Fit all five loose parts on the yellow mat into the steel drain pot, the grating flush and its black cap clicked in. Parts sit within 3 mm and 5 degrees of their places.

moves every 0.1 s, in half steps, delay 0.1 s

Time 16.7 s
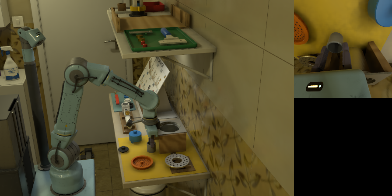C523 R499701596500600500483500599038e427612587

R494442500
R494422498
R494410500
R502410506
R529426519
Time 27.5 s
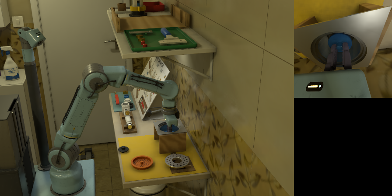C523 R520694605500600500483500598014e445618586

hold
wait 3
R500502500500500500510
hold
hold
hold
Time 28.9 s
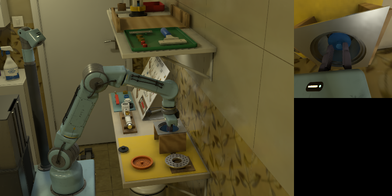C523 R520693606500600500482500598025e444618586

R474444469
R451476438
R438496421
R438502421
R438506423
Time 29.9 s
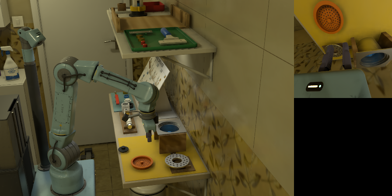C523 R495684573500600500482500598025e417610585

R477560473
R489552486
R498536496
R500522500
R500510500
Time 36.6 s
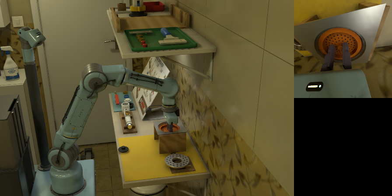C523 R521691605500600500482500598021e444618585

R500476500
R501466484
R504464460
R509474434
R512488413500500500486
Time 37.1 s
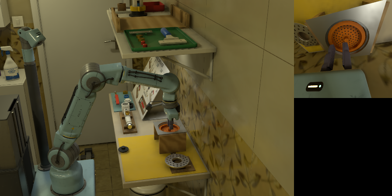C523 R521683599500600500482500598021e442617585

R513496403
R513498403
R513502405
R512512409
R509532428e514514463
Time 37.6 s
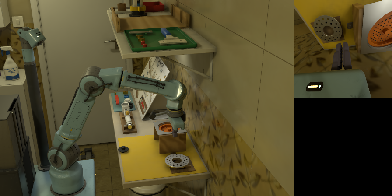C523 R525683573500600500482500598003e444619577

R508552448
R505556470
R501548488
R500534496
R500520498
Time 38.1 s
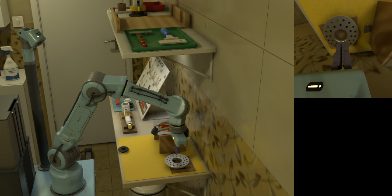C523 R526695564500600500482500598003e447622570

R500508500
hold
hold
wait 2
R500510500
R498522500
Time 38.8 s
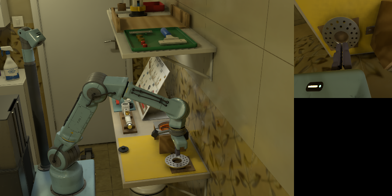C523 R526697563500600500482500598003e448623570

R498534500
R498538502
R498530504
R498518504500500500517
R500508502
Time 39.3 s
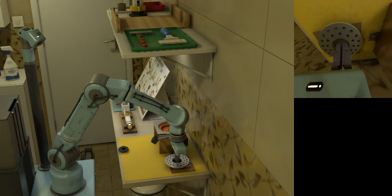C523 R526705564500600500482500598003e450624569

hold
hold
hold
hold
hold
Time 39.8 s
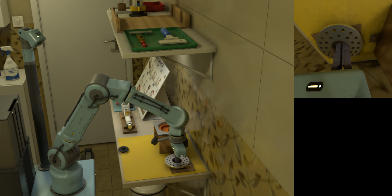C523 R526706564500600500483500598005e450624569

hold
hold
hold
R500486500
R500468500
R498442502
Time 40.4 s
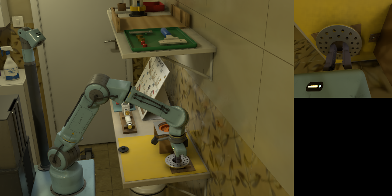C523 R526706564500600500483500598017e450624569

R498422508
R497414526
R494422546
R491444568
R490464585
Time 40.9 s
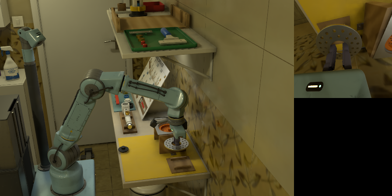C523 R525686569500600500483500598017e445620574

R491478595
R489486595
R489490597
R488492591
R491502570
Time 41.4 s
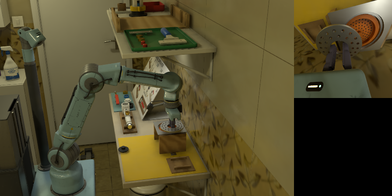C523 R522679594500600500483500598017e442617583

R494514546
R497520522
R498516508
R500508500
hold
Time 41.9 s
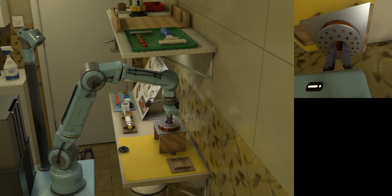C523 R520682605500600500483500598017e442617587

hold
hold
hold
R500510500e504500492
R500518500
R500522498
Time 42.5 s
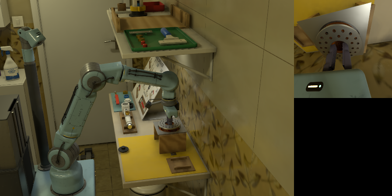C523 R521684605500600500483500598017e442617586

R498518502
R500516500
R500512500
hold
R500502500
hold
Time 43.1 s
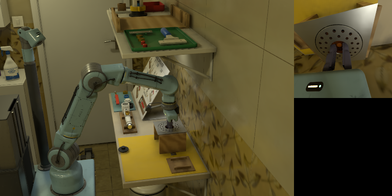C523 R520688605500600500483500598017e443618585

hold
hold
R500500500500500500492
R500500500500500500492
R500500500500500500497
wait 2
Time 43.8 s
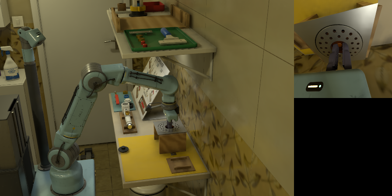C523 R521688605500600500483500598011e443618585

hold
R500488498
R496474494
R480460493
R460456492500500500519
R431480489
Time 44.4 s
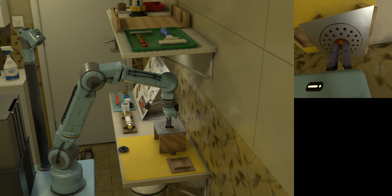C523 R519683604500600500483500598011e440616586

R411512486
R401526485
R399528483
R399528483
R399528483
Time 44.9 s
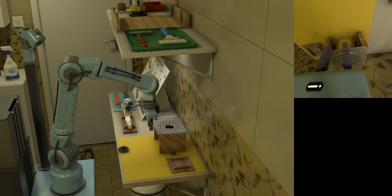C523 R496685601501600500483500598030e418609590

R401528483
R405530485
R427532487
R452534492
R476530495
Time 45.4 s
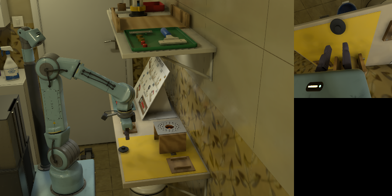C523 R471693596501600500483500598030e396608597

R492522500
R500512500
hold
hold
hold
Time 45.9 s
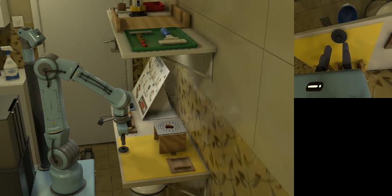C523 R468698596500600500483500598030e395608597

hold
R500510500
R500520500
R500530500
R500534498
R502530498
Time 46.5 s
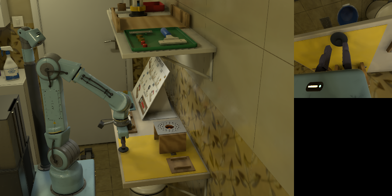C523 R468702596500600500482500598030e397608596

R500520498
R500508498
R500502498
hold
R500500500500500500470
